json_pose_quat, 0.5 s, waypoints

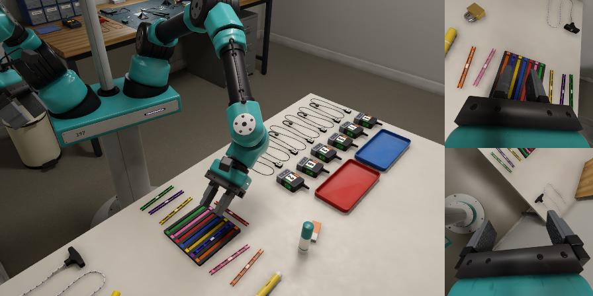R 471 -274 291, 44 35 -83, 87 -37 31, 94. L 777 30 99, 27 -76 -59, -92 -38 6, 30. Camera 1256 -228 698, -68 40 -61, 52 86 -1
{"right": {"position": [0.471, -0.274, 0.291], "rotation": [0.013, -0.775, -0.560, -0.293], "gripper": 0.094}, "left": {"position": [0.777, 0.030, 0.099], "rotation": [0.273, 0.748, -0.487, 0.359], "gripper": 0.030}}

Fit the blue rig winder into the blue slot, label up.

{"left": {"position": [0.798, 0.018, 0.053], "rotation": [0.273, 0.707, -0.554, 0.345]}}
